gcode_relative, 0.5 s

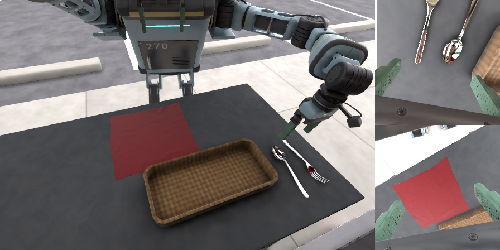R 299 -16 327, 0 0 -100, 0 100 0, 110. L 582 402 96, -3 -18 -98, 30 -94 16, 110. Base. Camera 960 -2 552, -69 8 -72, 9 100 2

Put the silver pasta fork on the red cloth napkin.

T2 G91 G1 X21.9 Y19.7 Z24.2 A7.6 B-1.8 C-0.7 S110.0
